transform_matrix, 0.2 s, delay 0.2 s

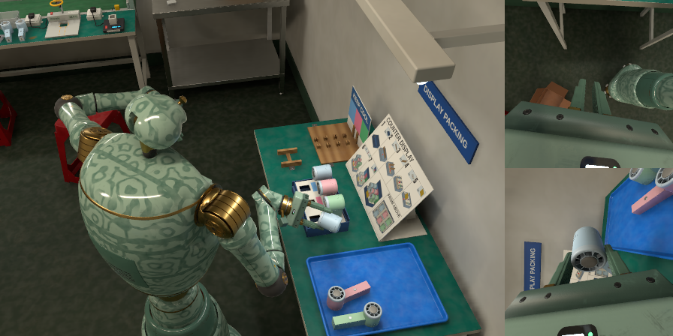R 389 -372 223, 34 -91 -24, -47 6 -88, 56. L 454 316 213, 22 -37 -90, -87 -50 0, 14. Base. Camera -567 -765 1489, 57 41 -71, 56 -83 -2
right matrix: -0.818 -0.466 0.339 0.389 -0.413 0.064 -0.909 -0.372 0.401 -0.883 -0.245 0.223; gripper: 0.056
left matrix: 0.451 -0.865 0.218 0.454 -0.783 -0.501 -0.368 0.316 0.428 -0.004 -0.904 0.213; gripper: 0.014
base: 0.000 0.000 0.000

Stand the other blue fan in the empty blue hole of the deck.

right matrix: -0.642 -0.590 0.489 0.408 -0.489 -0.176 -0.854 -0.327 0.590 -0.788 -0.176 0.221; gripper: 0.047
left matrix: 0.451 -0.865 0.218 0.454 -0.783 -0.501 -0.369 0.316 0.428 -0.005 -0.904 0.213
